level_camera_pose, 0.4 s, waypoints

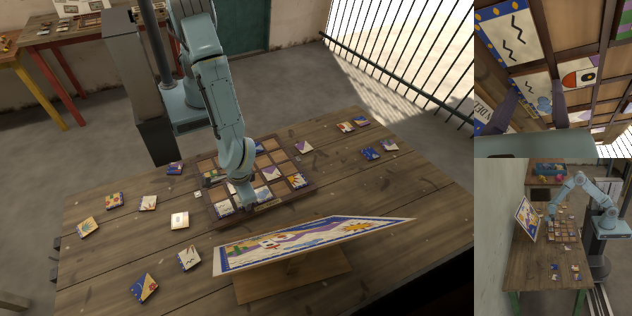R -15 616 408, 3 100 8, -37 -7 93, 51. Base. Camera 656, -3 75 66, 100 4 0
R496654352503600508463493593051 B500500500

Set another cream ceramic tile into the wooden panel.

R496656351502600504463497593047
